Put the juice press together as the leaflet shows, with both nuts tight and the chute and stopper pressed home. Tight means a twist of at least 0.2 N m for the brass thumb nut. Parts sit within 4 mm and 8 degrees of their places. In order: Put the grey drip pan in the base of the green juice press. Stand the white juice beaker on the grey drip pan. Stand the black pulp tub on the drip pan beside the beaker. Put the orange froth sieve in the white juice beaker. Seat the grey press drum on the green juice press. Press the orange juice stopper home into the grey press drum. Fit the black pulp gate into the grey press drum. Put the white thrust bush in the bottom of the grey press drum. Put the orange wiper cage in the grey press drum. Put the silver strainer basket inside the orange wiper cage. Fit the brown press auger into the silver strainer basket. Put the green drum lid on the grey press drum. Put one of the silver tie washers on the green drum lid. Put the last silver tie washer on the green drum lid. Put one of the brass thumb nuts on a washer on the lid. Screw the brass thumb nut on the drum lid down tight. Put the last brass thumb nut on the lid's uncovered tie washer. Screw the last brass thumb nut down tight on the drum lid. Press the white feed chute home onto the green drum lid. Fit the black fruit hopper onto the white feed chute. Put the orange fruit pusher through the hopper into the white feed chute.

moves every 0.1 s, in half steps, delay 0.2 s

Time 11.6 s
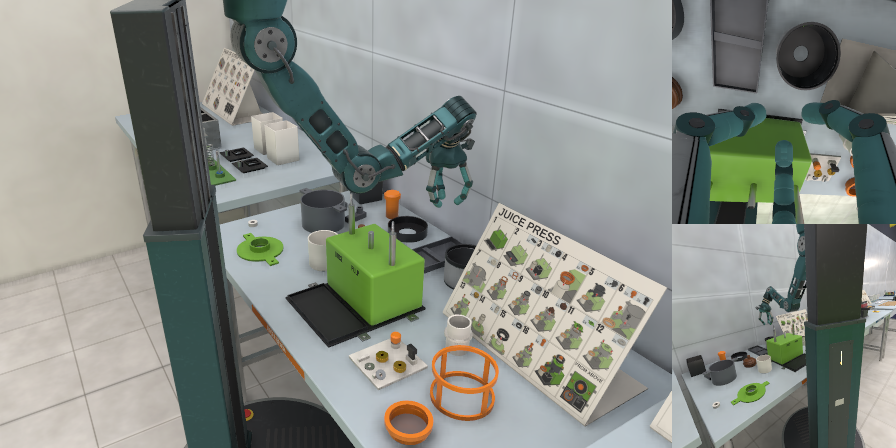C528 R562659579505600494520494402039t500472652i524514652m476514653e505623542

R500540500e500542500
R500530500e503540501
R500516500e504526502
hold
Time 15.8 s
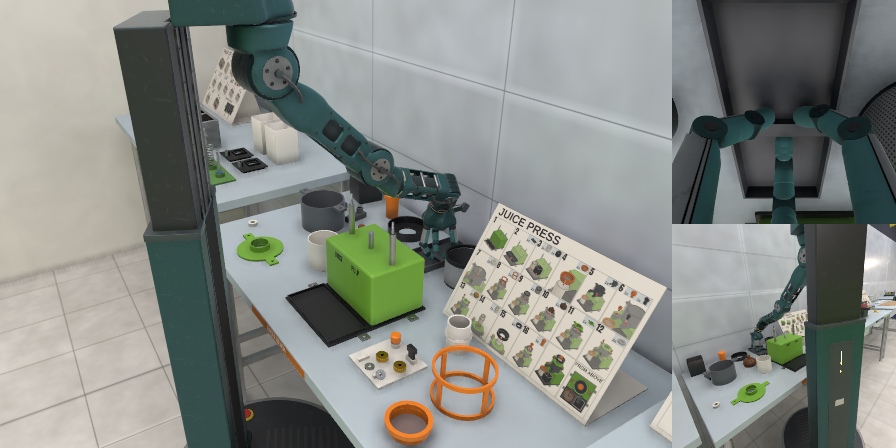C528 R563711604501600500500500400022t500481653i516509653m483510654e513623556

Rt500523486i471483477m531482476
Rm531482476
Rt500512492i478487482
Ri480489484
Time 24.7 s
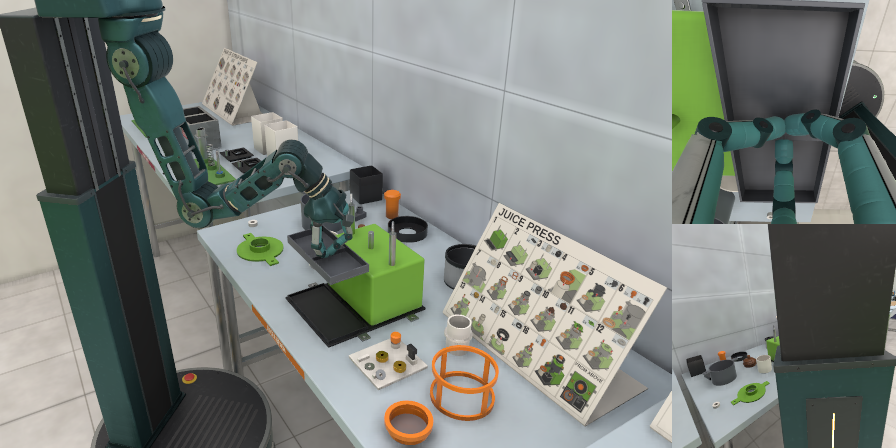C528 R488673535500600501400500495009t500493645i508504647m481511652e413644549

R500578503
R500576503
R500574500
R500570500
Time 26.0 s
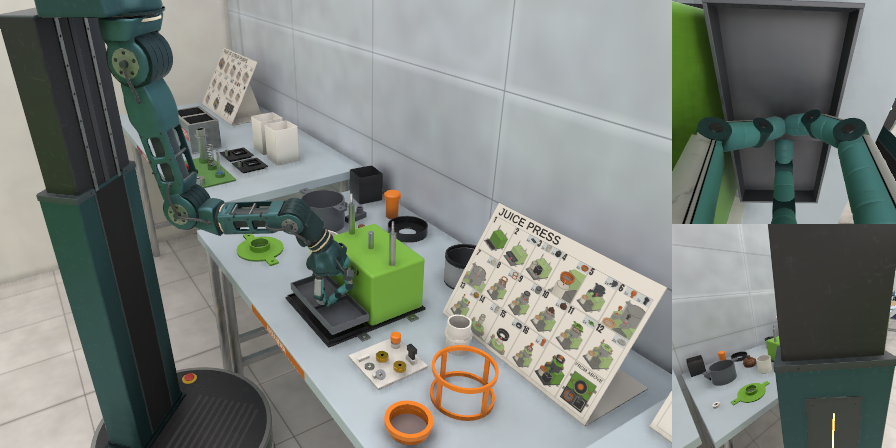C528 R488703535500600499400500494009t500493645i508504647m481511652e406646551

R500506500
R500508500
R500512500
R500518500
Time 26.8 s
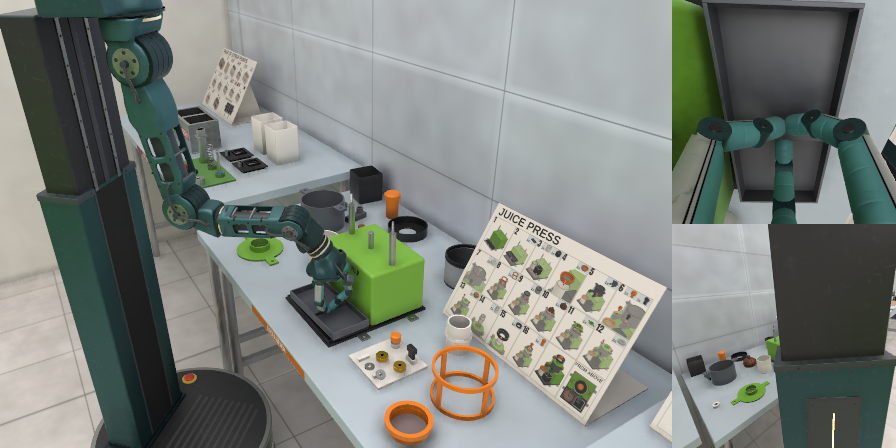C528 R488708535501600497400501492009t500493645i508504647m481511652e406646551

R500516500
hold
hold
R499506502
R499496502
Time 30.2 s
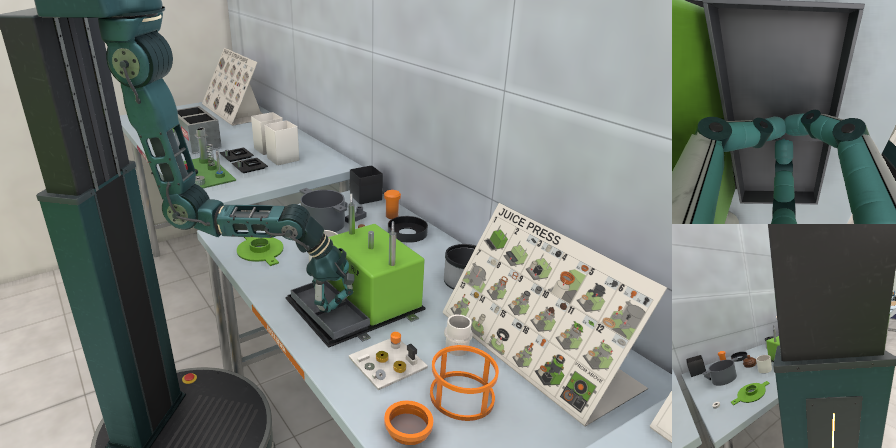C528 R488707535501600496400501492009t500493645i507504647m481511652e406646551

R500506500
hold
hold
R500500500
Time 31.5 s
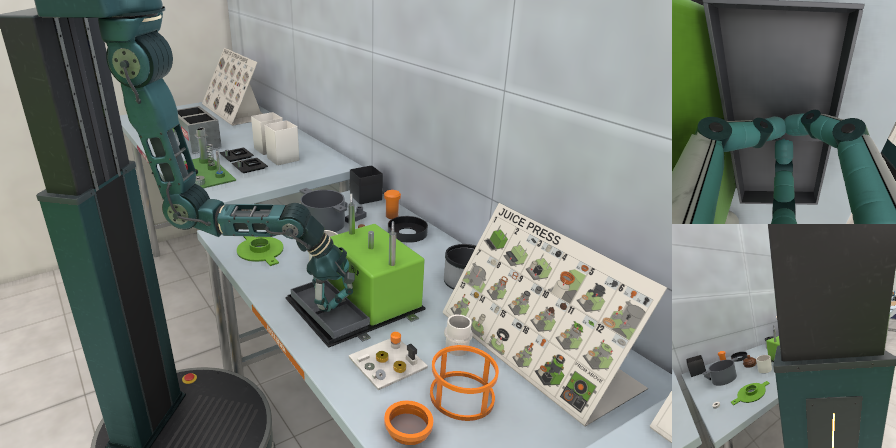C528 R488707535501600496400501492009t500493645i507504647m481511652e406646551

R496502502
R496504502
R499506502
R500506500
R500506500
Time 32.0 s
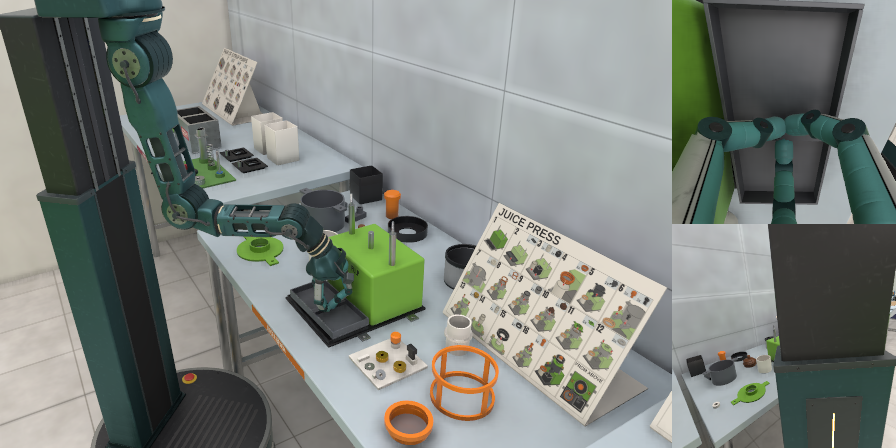C528 R488707536501600496400501492009t500493645i507504647m481511652e405646551

hold
hold
R500500500
R500496500
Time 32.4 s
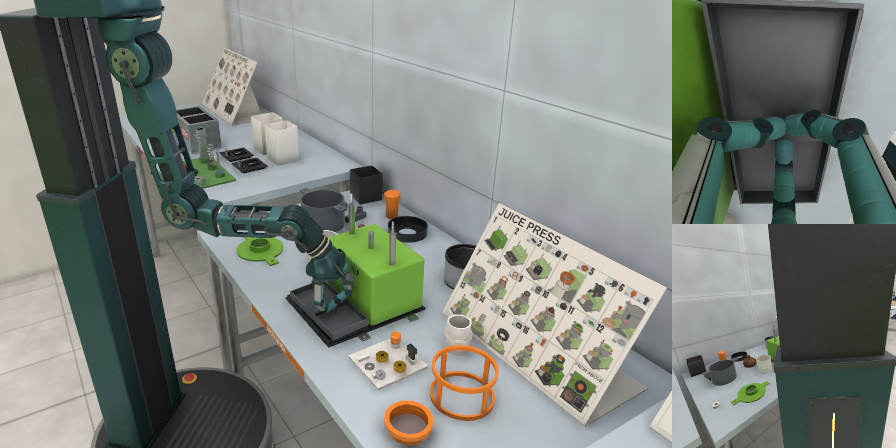C528 R488708536501600496400501492008t500493645i507504647m481511652e405646551

R500494500
R498494499
hold
R500496500
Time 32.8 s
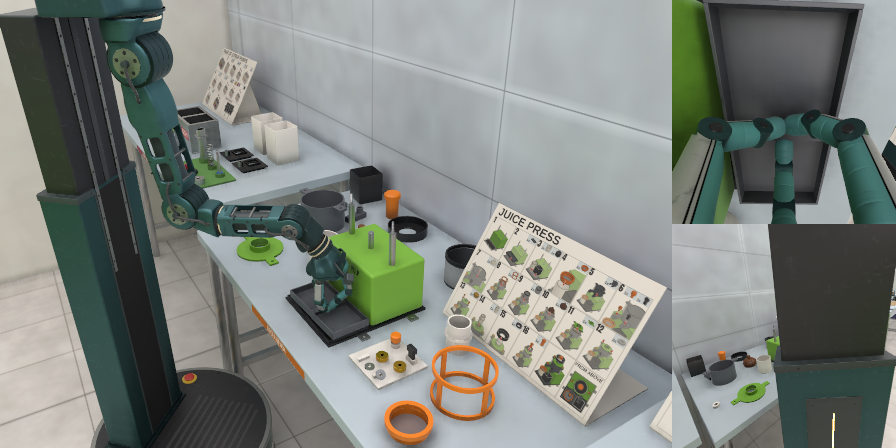C528 R488707536501600496400501492009t500493645i507504647m481511652e405646551

hold
hold
R502502497
R502502494
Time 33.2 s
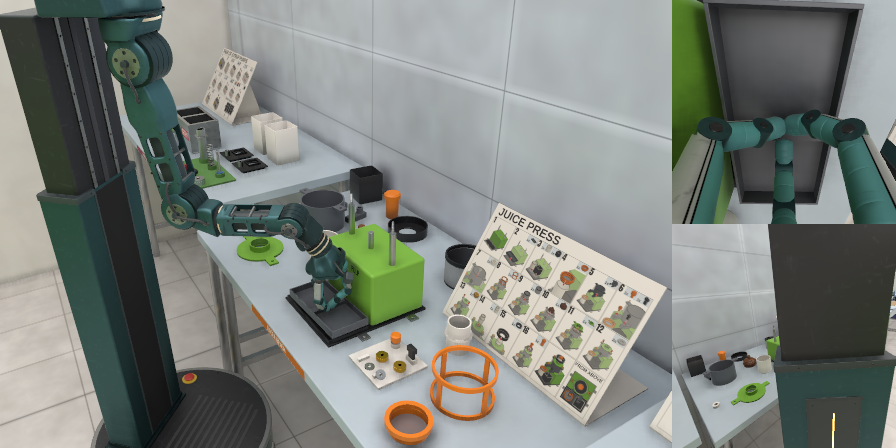C528 R487707536501600496400501492009t500493645i507504647m481511652e405646551

R501504496
R498506499
R500506500
R500508500
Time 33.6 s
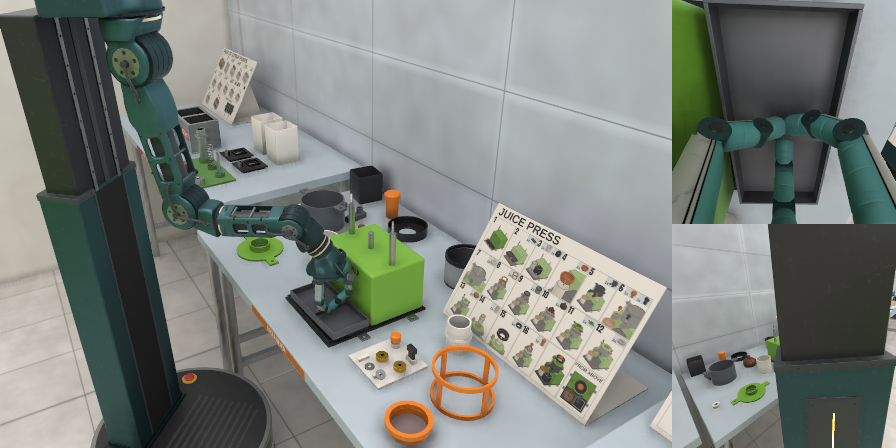C528 R488708535501600496400501492008t500493645i507504647m481511652e406646551

hold
hold
R500502500
R497496500
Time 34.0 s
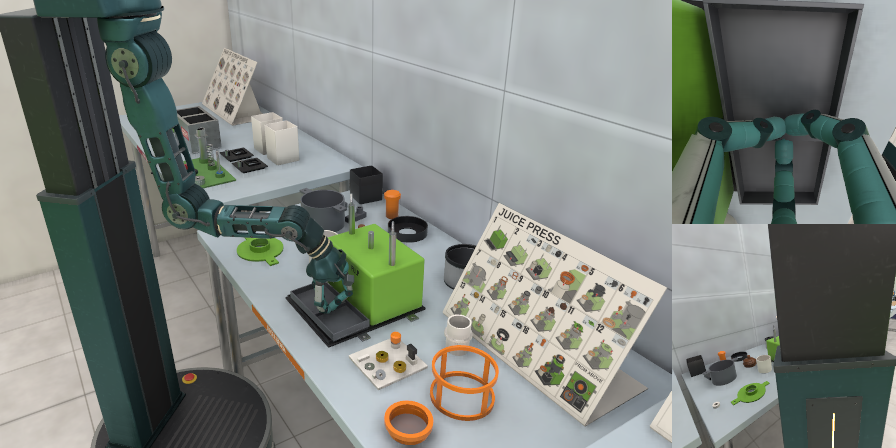C528 R488708535501600496400501492008t500493645i507504647m481511652e406646551

R498494499
R500494500
hold
hold
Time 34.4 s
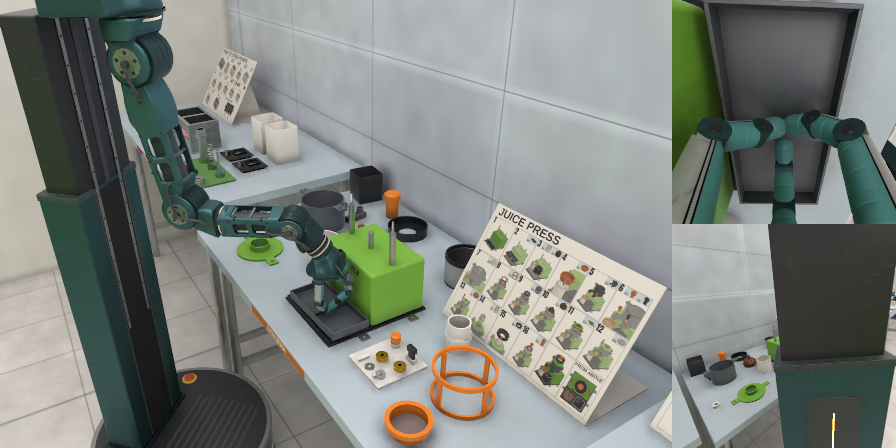C528 R488707535501600496400500492008t500493645i507504647m481511652e406646551

R500498500
hold
hold
R504500501
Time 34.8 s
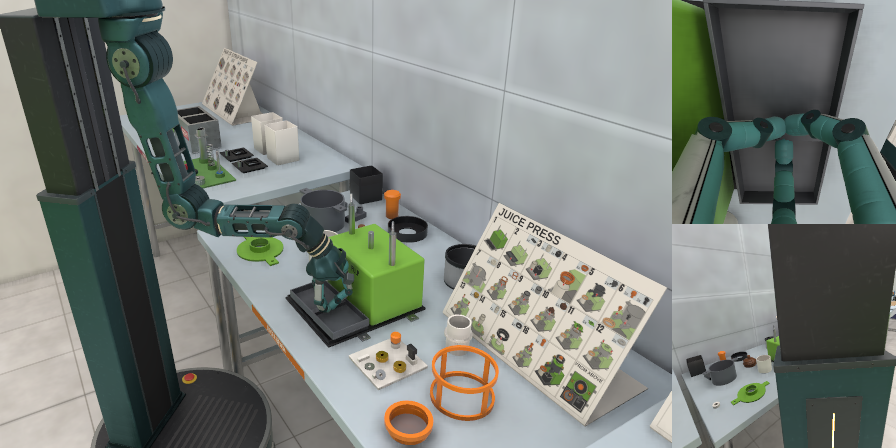C528 R488707535501600496400501492008t500493645i507504647m481511652e405646551

R506502502
R504504501502500501500
R500506500
R500504500
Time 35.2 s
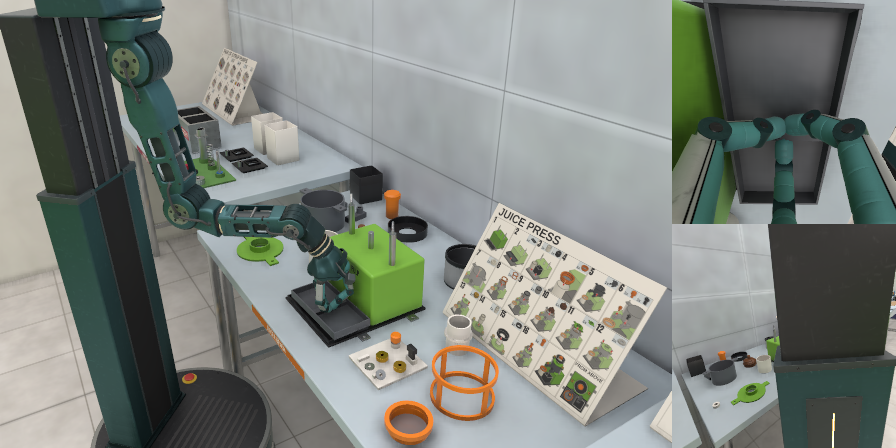C528 R489707535501600496400500492008t500493645i507504647m481511652e407645551

R499504502
R499506502
hold
hold
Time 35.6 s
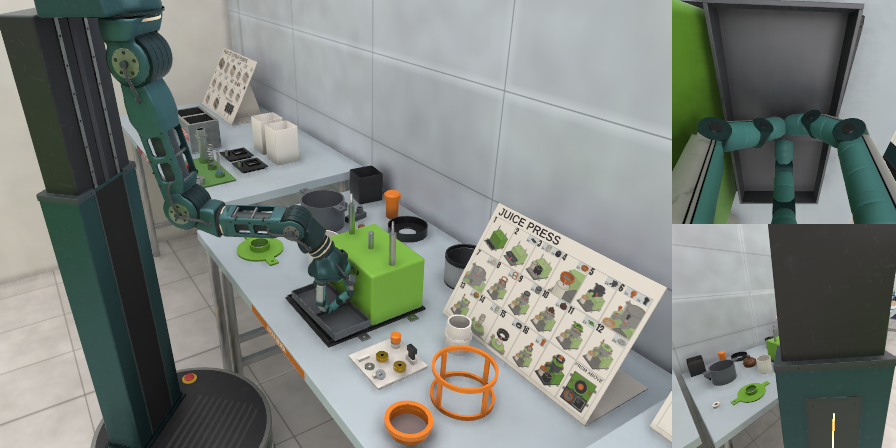C528 R489708535501600496400501492008t500493645i507504647m481511652e407645551

R499500502
R497494500
R500492500
hold
R500496500
hold
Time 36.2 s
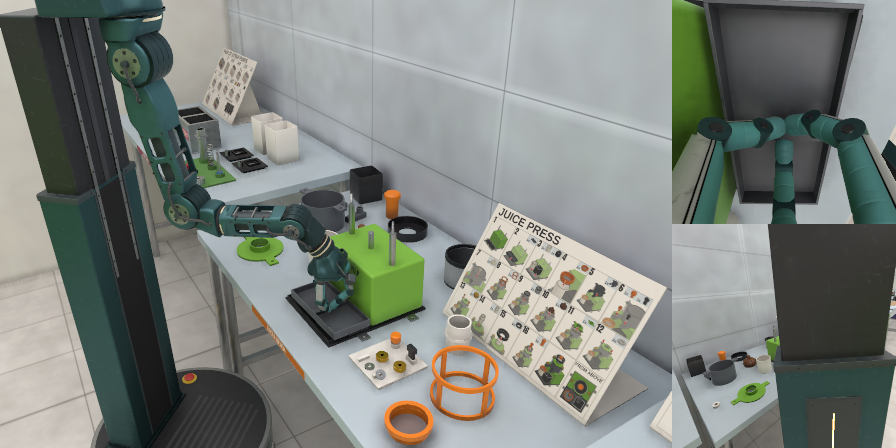C528 R489707535500600497400500492008t500493645i507504647m481511652e407646551

hold
hold
R497500500
R494500501
R494500501500500497500
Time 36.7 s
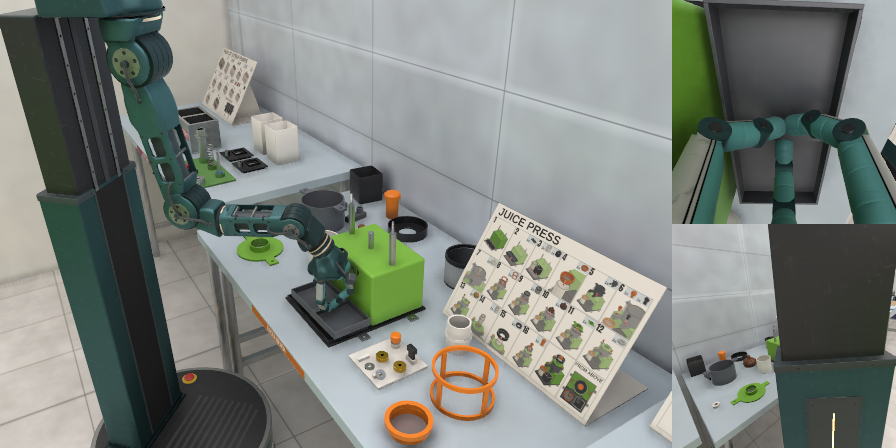C528 R488707535500600497400500492008t500493645i507504647m481511652e406646551

R496500499
R497502500
R500506500
R500508500
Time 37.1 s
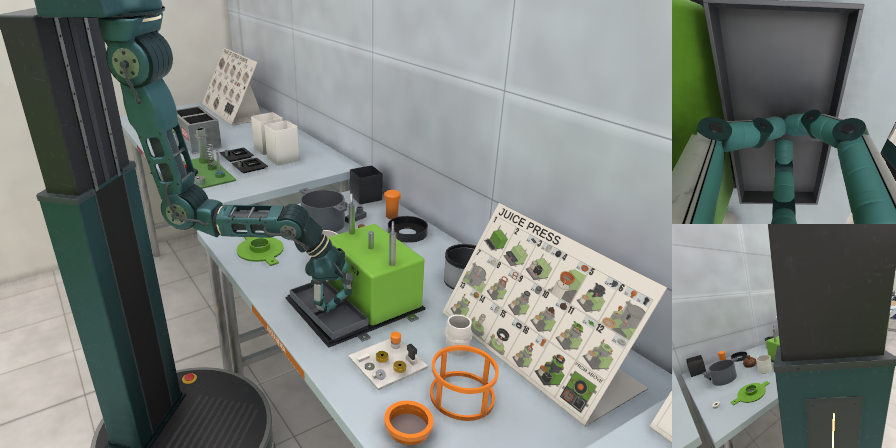C528 R487707535502600496400501492008t500493645i507504647m481511652e405646551

R500506500
hold
hold
R500500500
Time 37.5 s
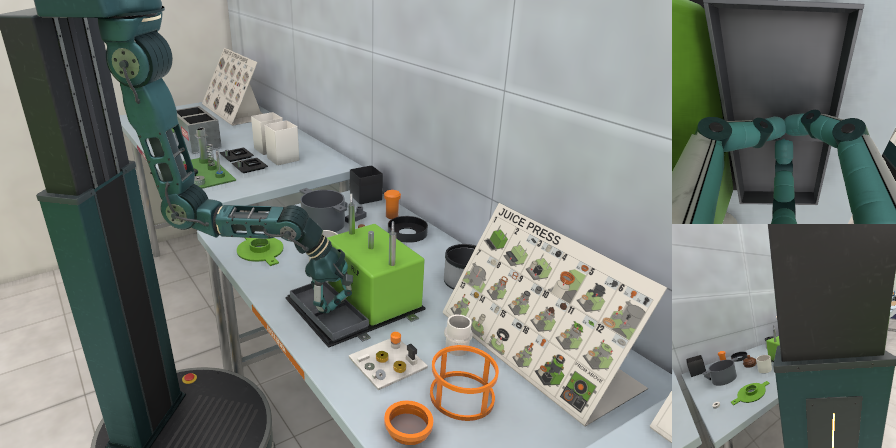C528 R487708535502600496400502492009t500493645i507504647m481511652e405646551

R499496502
R498492503500502500500
R493492505498504499500
R492494507498506499500
R491498508500506500500
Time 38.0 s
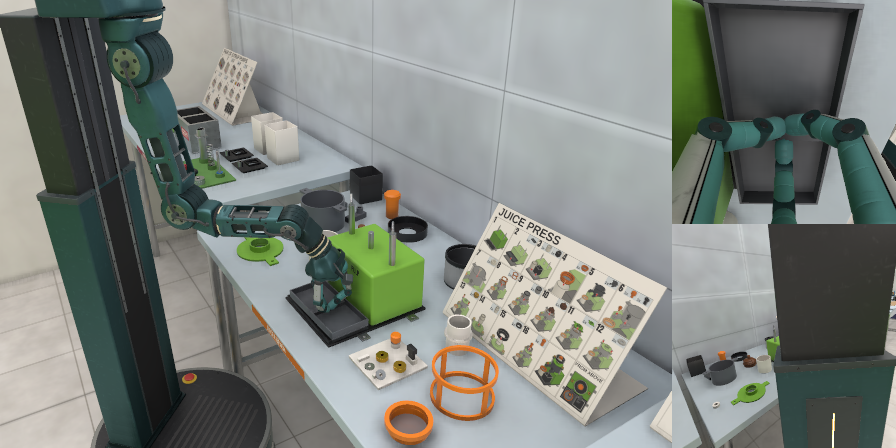C528 R487707536502600496400501493008t500493645i507504647m481511652e404646551

hold
R499498502
hold
hold
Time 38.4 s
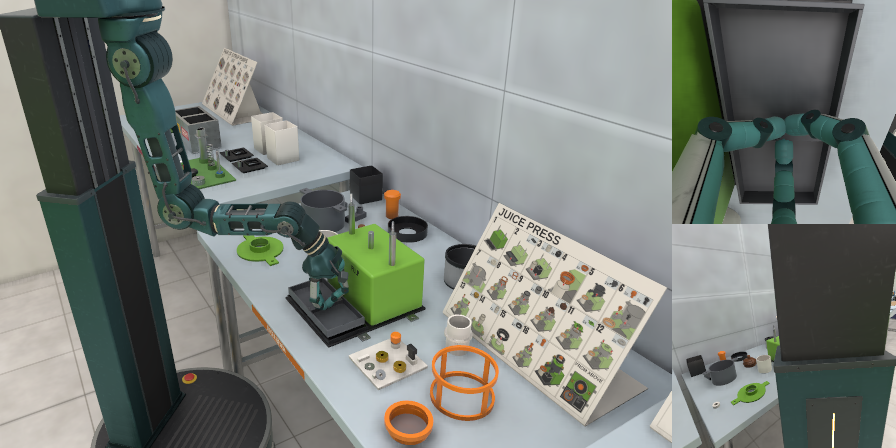C528 R486706537502600496400502496008t500493645i507504647m481511652e403646552

R499502502499500502500
hold
R500504500
R500506500
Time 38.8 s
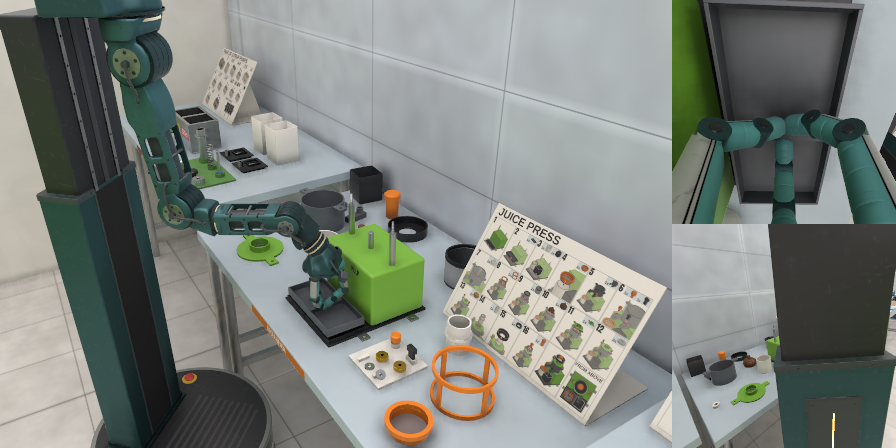C528 R485707537501600495400501496008t500493645i507504647m481511652e403646552

R498508499
R500510500
R498512499
R498516499
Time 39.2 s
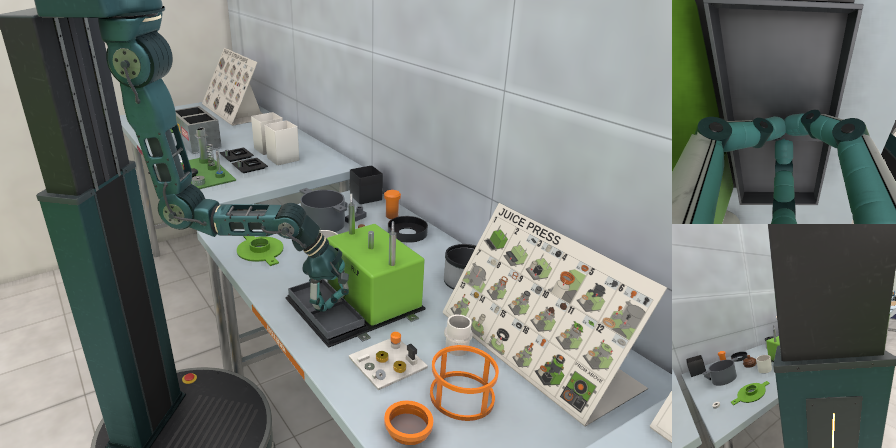C528 R486708537501600495400501496008t500493645i507504647m481511651e403646552

hold
hold
R498506499
R498498499
R500494500
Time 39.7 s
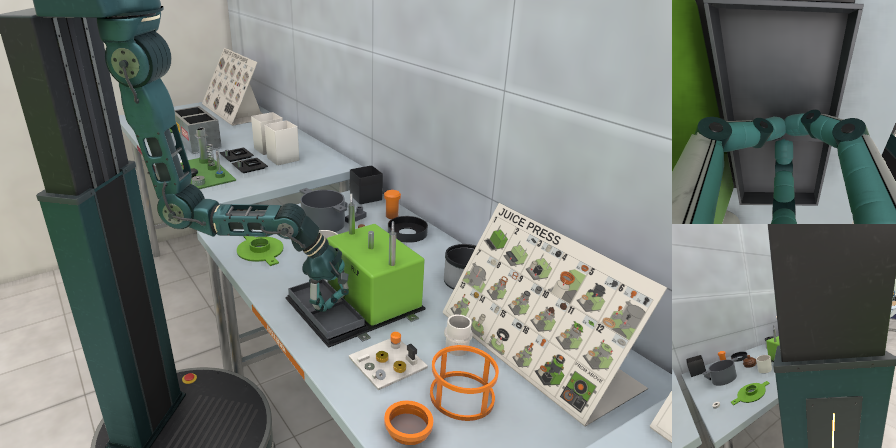C528 R486708537502600496400501496008t500493645i507504647m481511651e403646552

hold
R499494502
hold
hold
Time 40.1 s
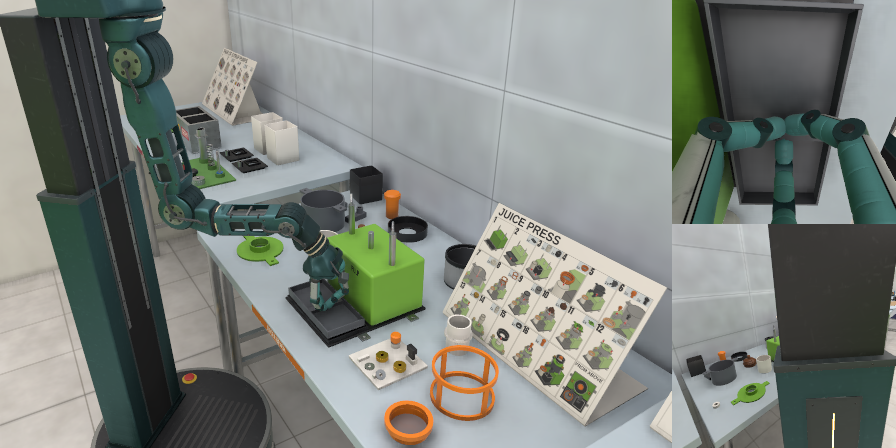C528 R486707537501600495400501496008t500493645i507504647m481511651e403646552

hold
R502502497
R502502497
R502502497
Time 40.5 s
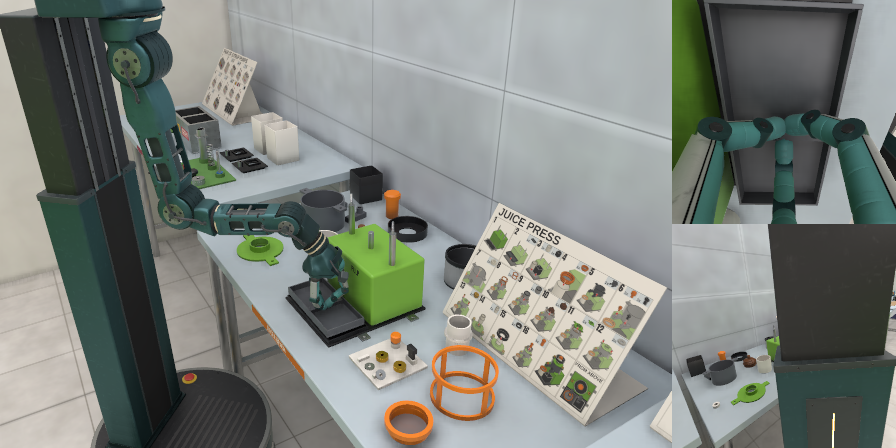C528 R486707537501600495400501496008t500493645i507504647m481511651e403646552

R501504498
R500506500
R499506502
R499504502
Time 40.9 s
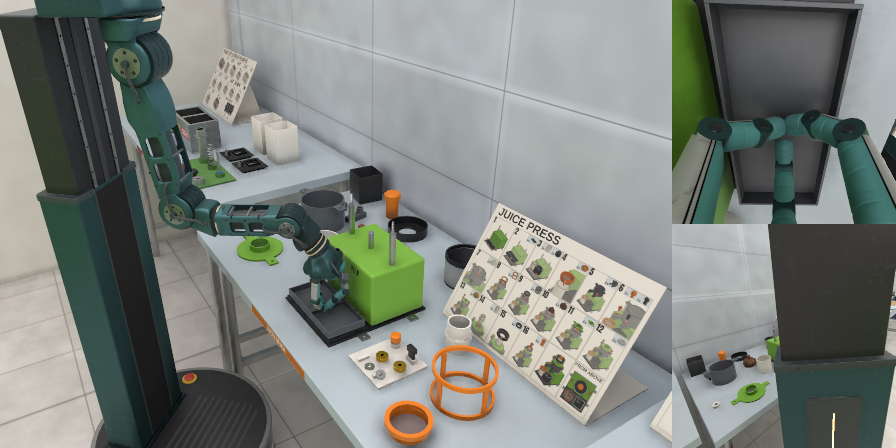C528 R486708536501600495400501496008t500493645i507504647m481511651e403646552

hold
hold
R498506499
R498508499
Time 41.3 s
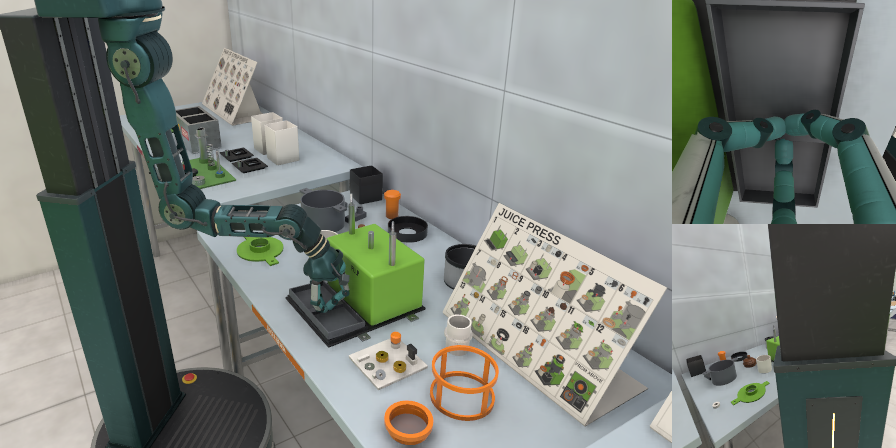C528 R486708537501600495400501496008t500493645i507504647m481511651e403646552

R498508499
hold
R498510499
hold
hold
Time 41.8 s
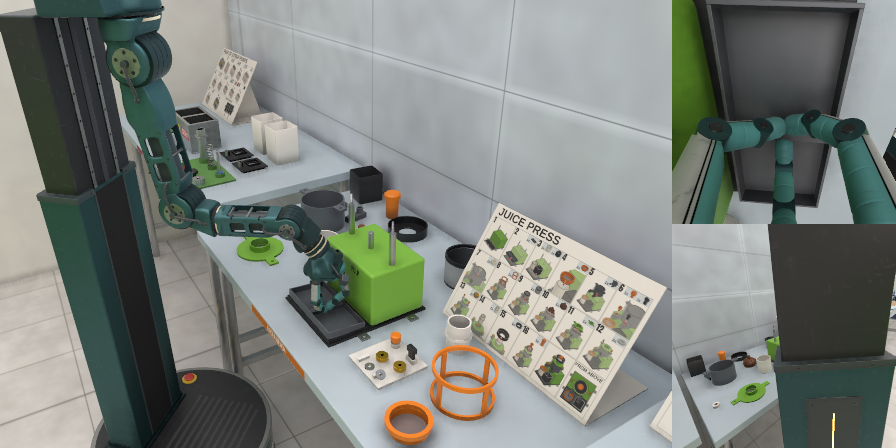C528 R486709537501600495400501496008t500493645i507504647m481511651e404646552

R498502499
R498496499
R500494500
R500494500
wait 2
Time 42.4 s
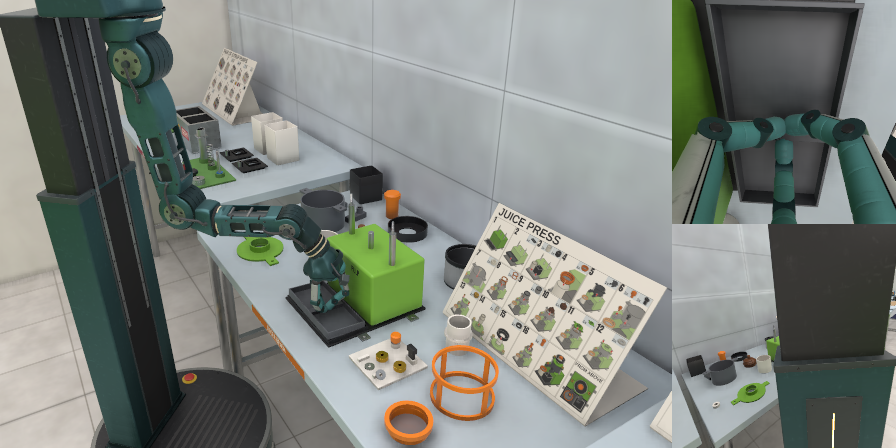C528 R486708536501600495400501496008t500493645i507504647m481511651e403646552

hold
R500500503502498494500
R498500506502500491500
R496502505501500493500
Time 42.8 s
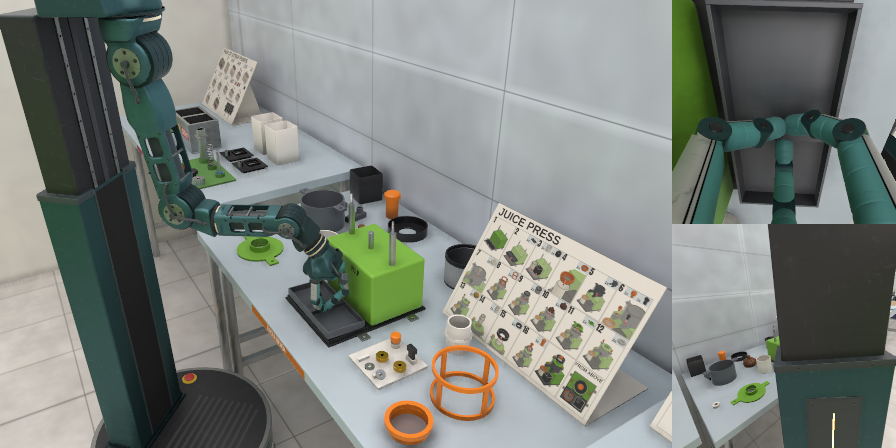C528 R486708536502600495400501496008t500493645i507504647m481511651e402646552

R496506505
R496508505
R498508506502500501500
hold
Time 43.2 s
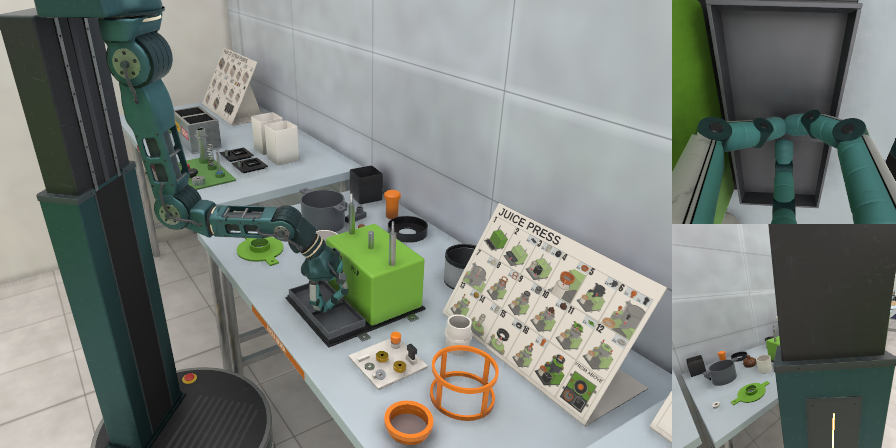C528 R486708537506600496400506496008t500493645i507504647m481511651e400646552

hold
hold
R496502505
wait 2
R496498505
R496496505
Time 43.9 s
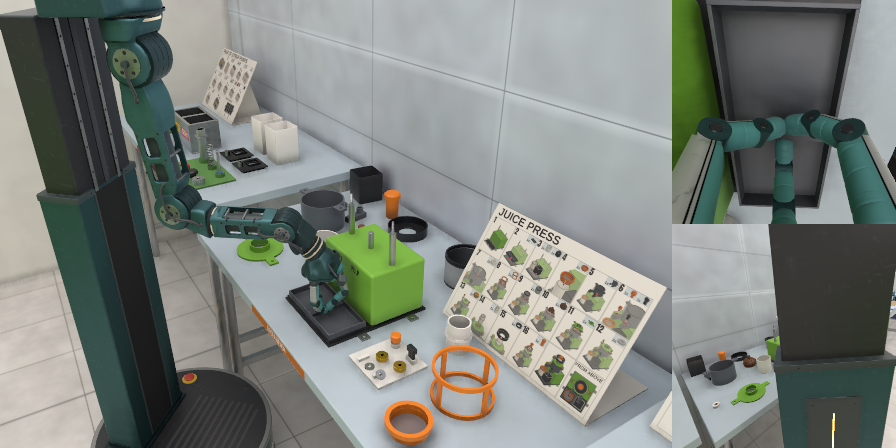C528 R486709537506600496400506496008t500493645i507504647m481511651e401646552

R496494505
R496494505
hold
hold
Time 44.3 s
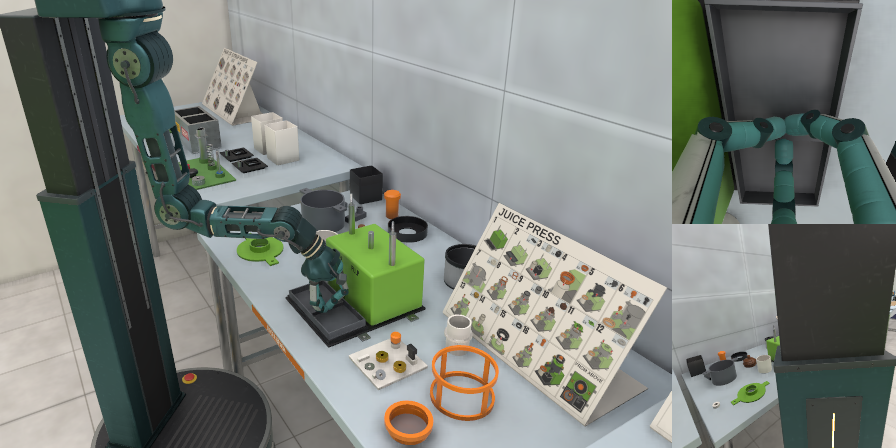C528 R486708537506600496400506496008t500493645i507504647m481511652e400646552

hold
R496500505503500502500
R497502508503502505500
R497506508503502505500
R495506506
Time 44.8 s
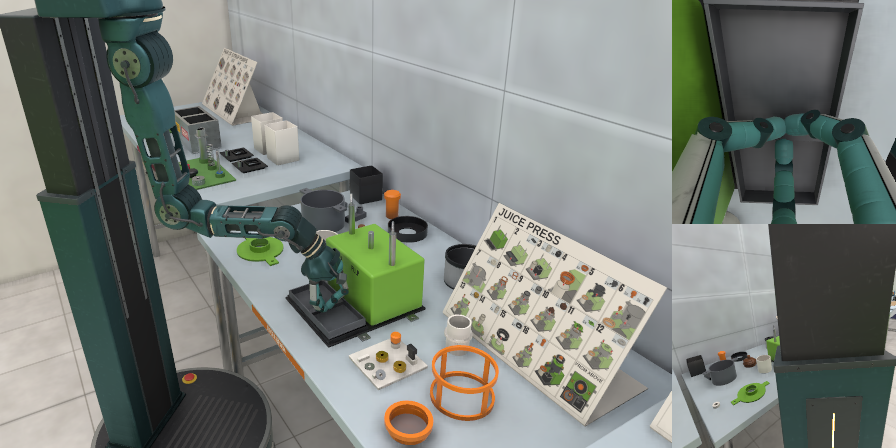C528 R486708537505600496400505496008t500493645i507504647m481511652e401646552

R495506506
R495506509
hold
hold
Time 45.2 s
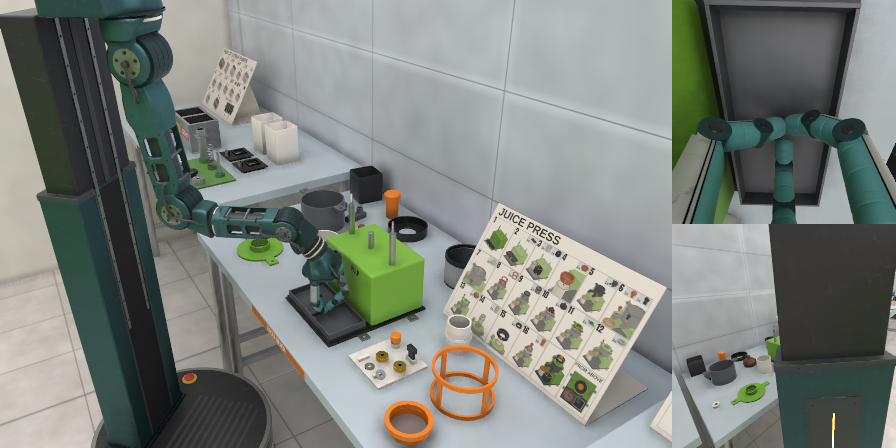C528 R486709537504600497400504496008t500493645i507504647m481511652e402646552

R495504509t500506496i483490486m531482479
Rt500496502i495497496m518490490
Rt500484507i510506504m502499499
R494504508t500480508i516509506m496502501
Ri517510506m495503501
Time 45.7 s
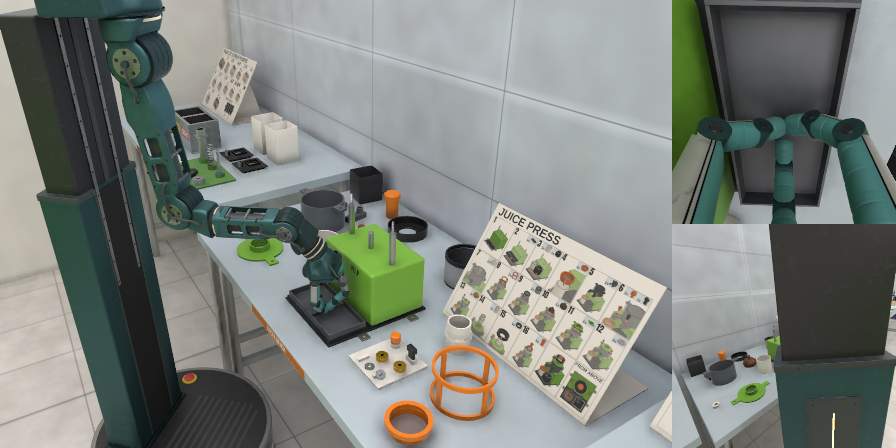C528 R486709537504600497400504496010t500492646i508505647m481511652e402646552

Rt500491502i515509504m494503501
Rt500497500i508504501
Ri502501500
Rt500501500
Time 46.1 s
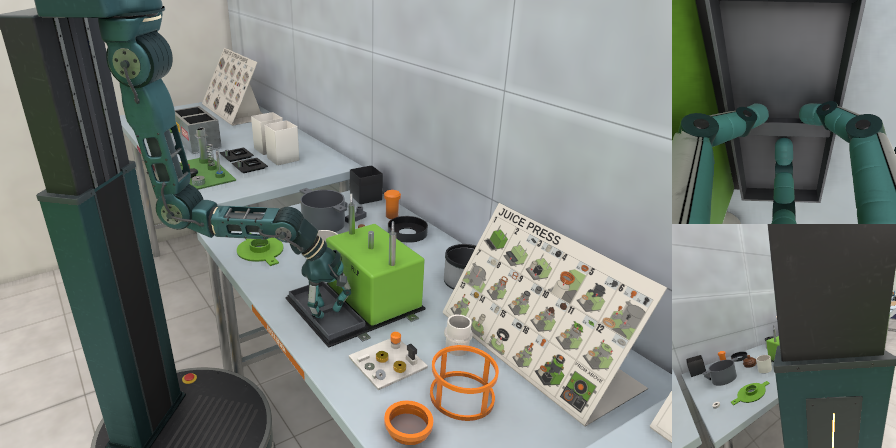C528 R485709538504600498400504496038t500473653i525514653m478513652e401646552

Ri499499500
Ri498499500
Rm497502501
Ri498499500
R500496500i498499500m497502502
R500484500
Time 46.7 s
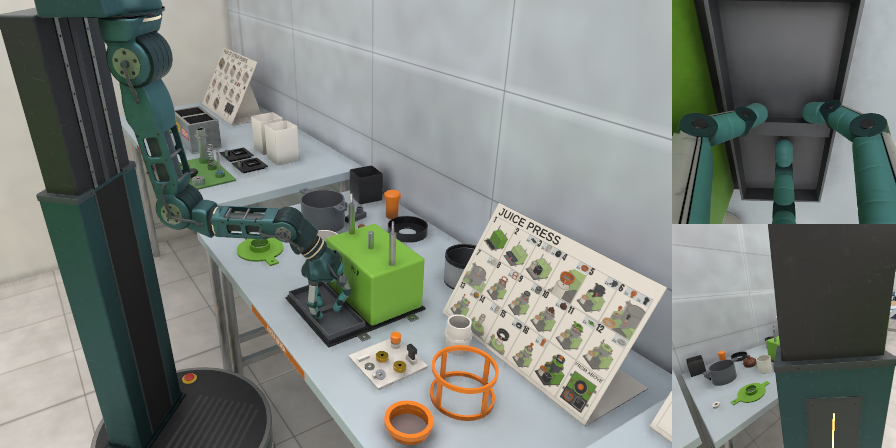C528 R485709538504600498400503497038t500473653i524514653m477513652e401646552

R501462498m500500501
R501440498m502499499
R500428500
R499424502
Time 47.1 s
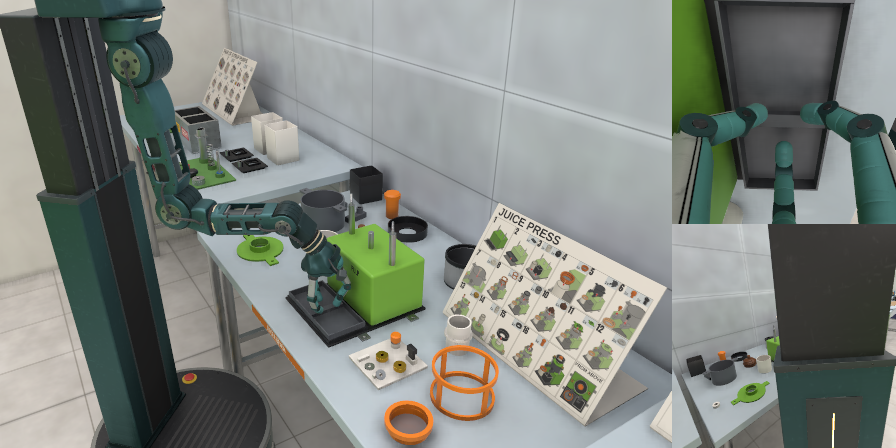C528 R485702538504600498400504497038t500473653i523513653m475514653e401646552

R500436500
R502456501
R502474501
R501488498
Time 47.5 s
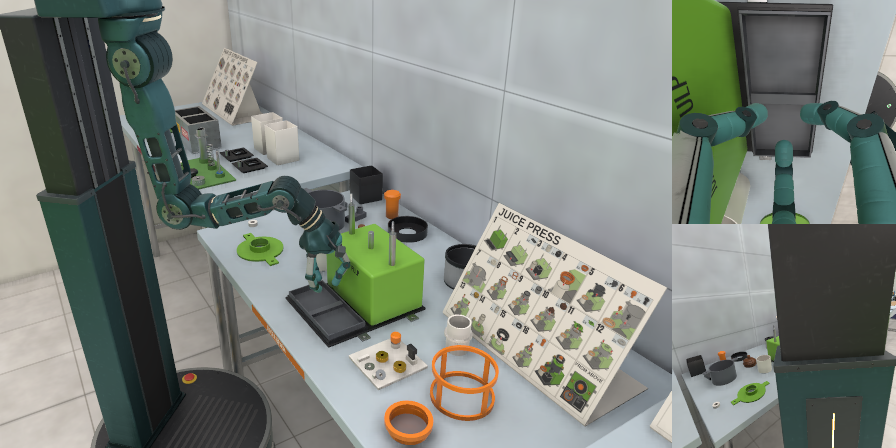C528 R485688538504600498400504497037t500473653i523513653m476514652e402646552

hold
hold
hold
R500488500t500495500i505503500m496502500
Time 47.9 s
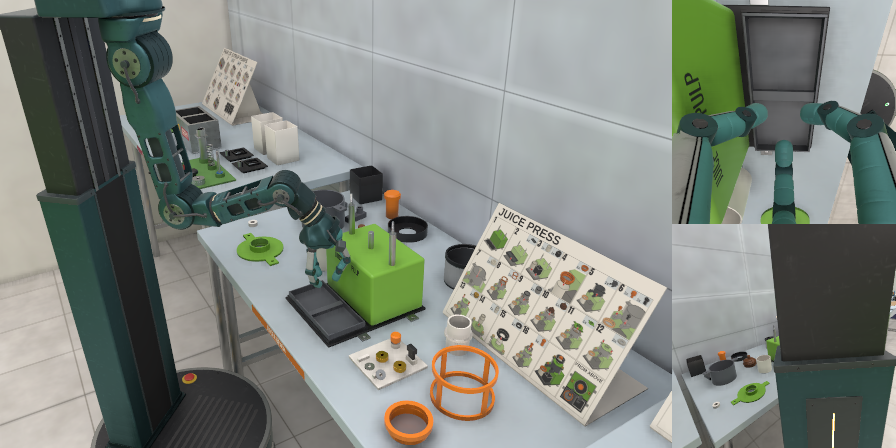C528 R485687538504600498400503497037t500473653i523513653m476514652e403646552

R500472500t500489500i510506500m491505500
R498450503t500484500i514508500m487508500
R494434508500498500500t500482500i516509500m484509500
R483432525500492500500t500482500i516509500m484509500
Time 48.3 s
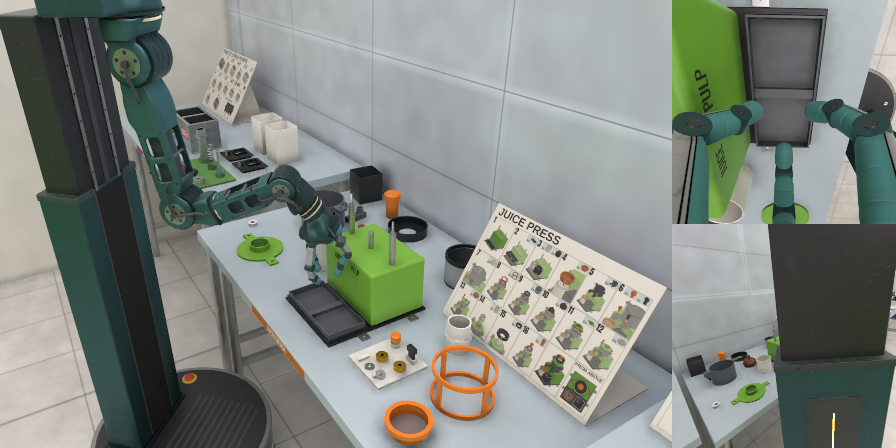C528 R485681538504600498400504497056t500463653i531518653m469518653e404646552

R469438545500486503500t500482500i516509500m483510500
R454454568500476503500t500487500i513507500m487507500
R443470585500470503500
R448482597501464506500
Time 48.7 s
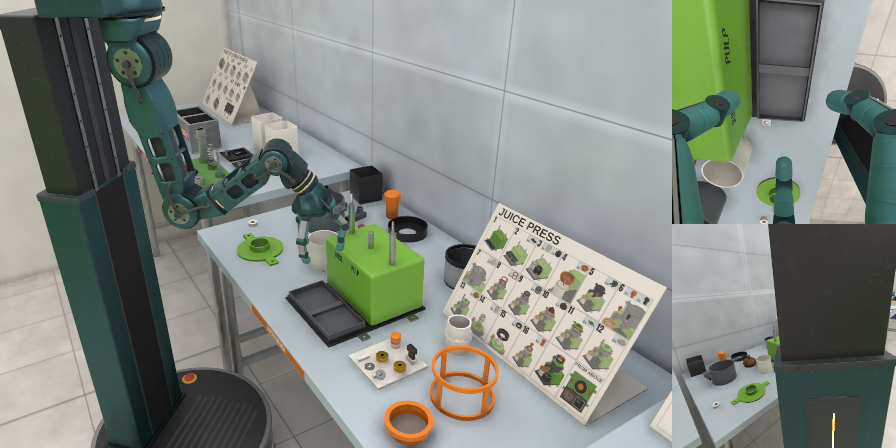C528 R479668547504600498401503486099t500442653i549528653m450529653e404646553

R465490605501460506500
R492496609502460504500
R517498611503460502500
R536500608503464502500
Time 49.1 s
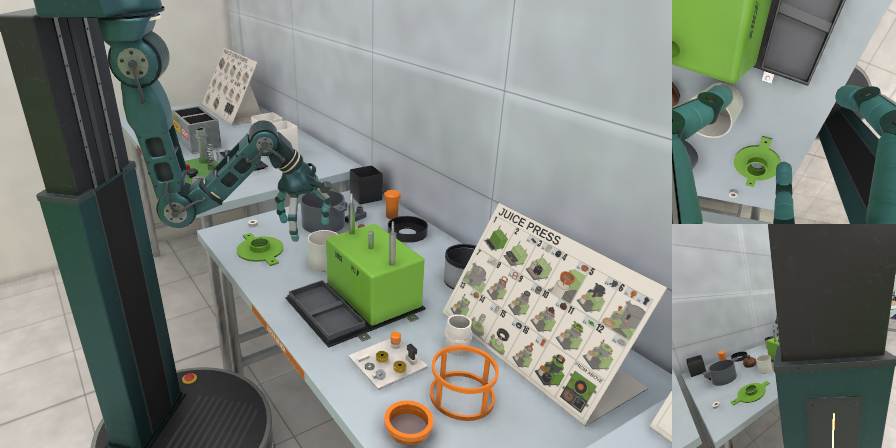C528 R471665569502600498409501459105t500439653i553530653m447530653e402646555

R546504606503468502500
R544520596503474502500
R536536580503480502500
R524554553503488500500
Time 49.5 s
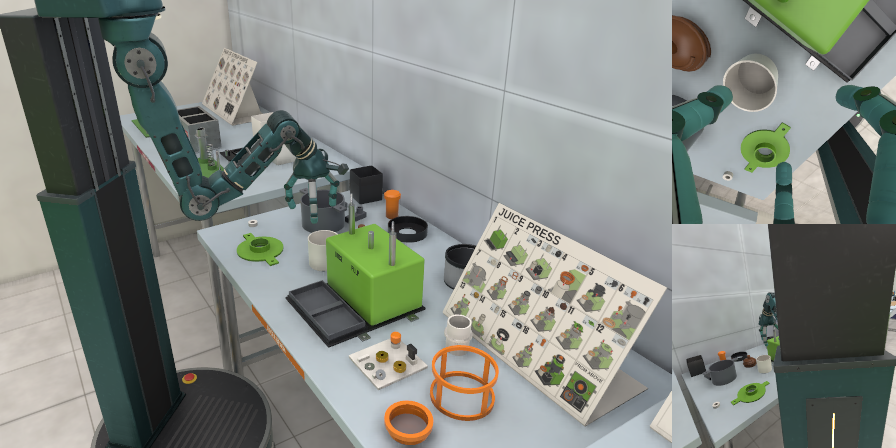C528 R479666591500600499421499438105t500439653i553530653m447530653e413644562

R514568527503494500500
R505572509
R503566502501498498500
R500552500
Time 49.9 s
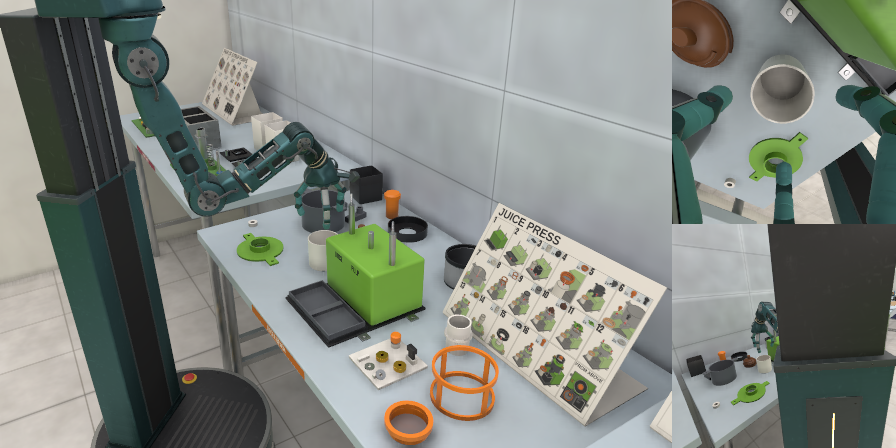C528 R483679599499600500425499434105t500439653i553530653m447530653e413644563

R500534500
R500516500
hold
hold
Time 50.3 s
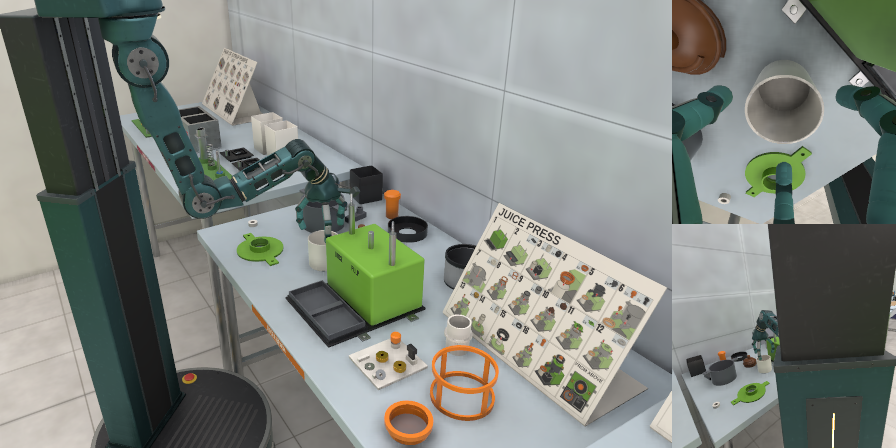C528 R483687599500600500426499433105t500439653i553530653m447530653e411644562

hold
R500508500
R498518499
R498530499
R498538499
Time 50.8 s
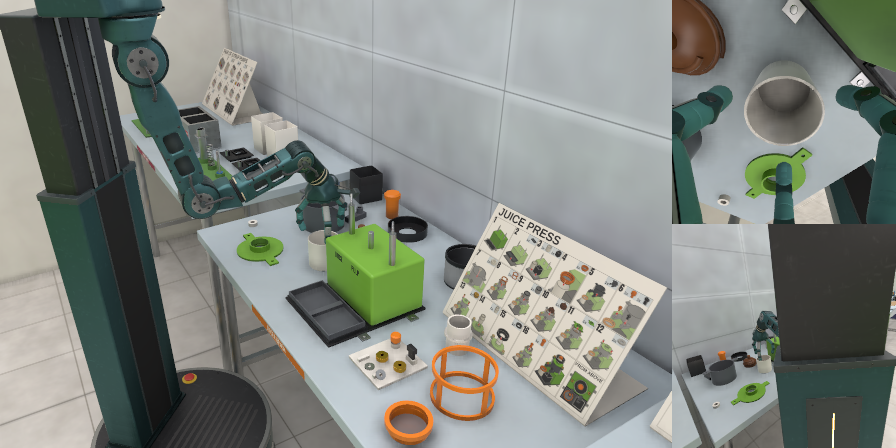C528 R483689599500600500426500433105t500439653i553530653m447530653e410645562

R500532500501500498500
R500520500
R500510500
hold
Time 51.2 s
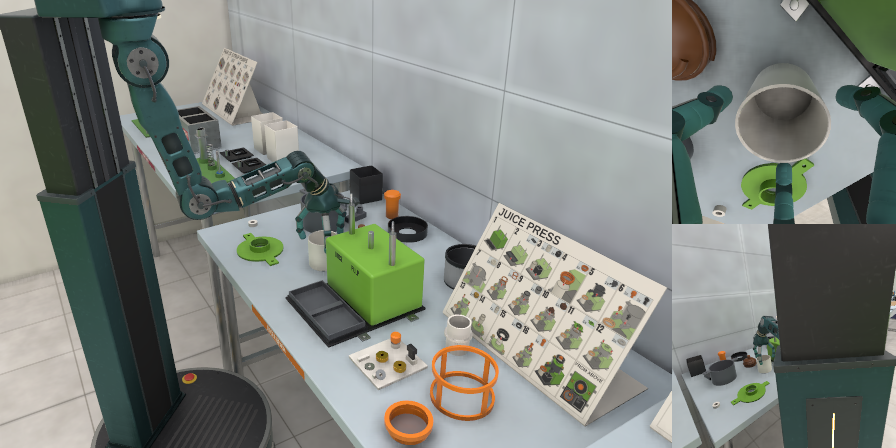C528 R483696599500600500426500433105t500439653i553530653m447530653e409645561

hold
hold
Rt500507500i496498500m504497500
Rt500513500i491495500m509495500
Ri490494500m510494500
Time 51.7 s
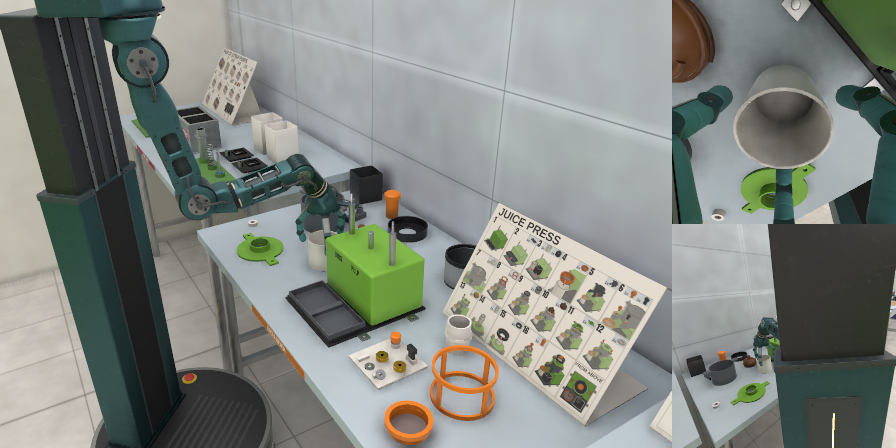C528 R483696599500600500426500433104t500440653i552530653m448530653e409645561

Rt500497500i500500499m501500500
Rt500505499i491495499m510494499
Rt500514497i480489496m520488496
Rt500525495i469482492m531482492
